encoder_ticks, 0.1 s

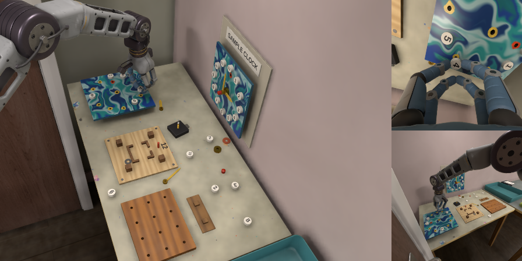R joints -33 53 67 -1 54 -82, 917 398 877, 10 5 -99, -42 91 1, 17, tips 18 -17 146, 18 15 146, -18 3 146, -18 -7 146. Torso joints 371. Base. Camera 630 -572 1723, 32 60 -73, 91 -40 7
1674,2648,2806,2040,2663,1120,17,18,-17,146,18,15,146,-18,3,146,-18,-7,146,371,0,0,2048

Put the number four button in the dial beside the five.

1674,2652,2811,2038,2656,1121,2,18,-7,142,18,0,140,-18,-13,138,-18,8,139,371,0,0,2048
